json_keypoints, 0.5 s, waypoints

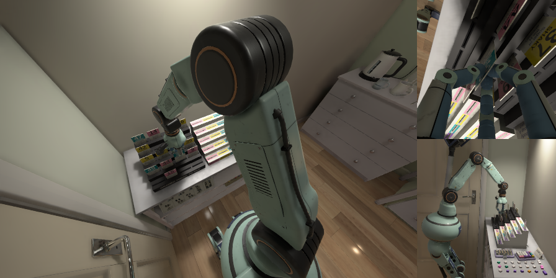R 435 121 951, 1 0 -100, 100 0 1, 0, tips 0 -9 146, 6 4 145, -6 4 145. Base. Head -29 52. Camera 38 174 1525, 54 -30 -79, -48 -88 0
{"arm": {"points": [433.9, 120.6, 1071.0, 425.0, 120.9, 950.9, 445.1, 120.8, 951.1], "thumb": [0.0, -9.4, 145.9], "index": [6.3, 4.0, 145.5], "middle": [-6.0, 4.0, 145.1]}, "base": [0.0, 0.0, 0.000], "head": [-0.503, 0.904]}

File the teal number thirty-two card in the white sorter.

{"arm": {"points": [440.1, 84.5, 1156.1, 430.0, 84.4, 1036.1, 450.0, 84.3, 1036.1], "thumb": [0.0, -3.9, 143.0], "index": [0.6, 0.5, 141.9], "middle": [0.0, 0.0, 141.1]}, "base": [-0.1, -0.2, 0.000], "head": [-0.502, 0.904]}
